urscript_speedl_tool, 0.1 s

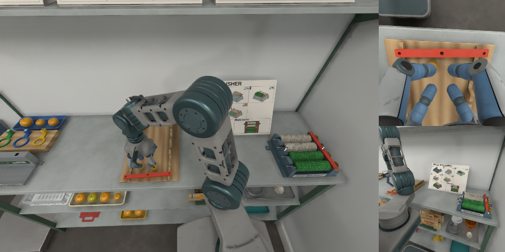R -192 617 372, 0 100 0, -76 0 65, 33, tips 0 -26 158, 27 0 158, 0 26 157, -26 0 157. Base. Camera 720, 0 73 68, 100 0 0

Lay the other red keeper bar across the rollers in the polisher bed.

speedl(in_tool([0.008, -0.010, 0.009, 0.00, 0.00, 0.00]), a=5)
rq_move(200)
set_thumb([0.000, -0.021, 0.000])
set_index([0.016, 0.000, -0.001])
set_middle([0.000, 0.011, -0.008])
set_ring([-0.017, 0.000, 0.001])
set_base([0.000, 0.000, 0.00])
